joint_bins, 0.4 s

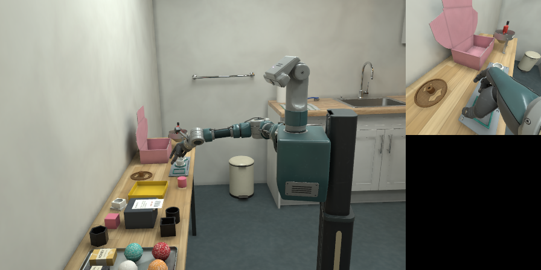R joints 69 69 -76 81 41 -50 110, 669 -483 898, 56 22 -80, 39 -92 1, 48, tips 15 3 124, 15 90 125, 6 43 74, -10 41 64, -22 40 57. Torso joints 629. Base. Camera 109 1133 1501, 22 -94 -27, -97 -22 -4

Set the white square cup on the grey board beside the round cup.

142 108 117 133 145 133 94 130 128 128 128 128 128 128 128 128 128 128 127 129 129 128 129 128 128 128 128
